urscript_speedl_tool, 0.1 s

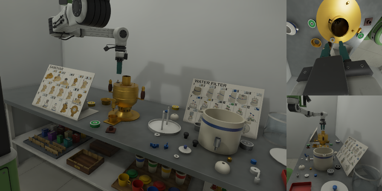R -135 185 1118, 0 100 1, 6 1 -100, 30. Base. Camera 469, 2 28 96, 100 -9 0

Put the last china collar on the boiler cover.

speedl(in_tool([0.104, 0.171, -0.063, 0.01, 0.01, -0.35]), a=5)
rq_move(156)
set_base([0.000, 0.000, 0.00])
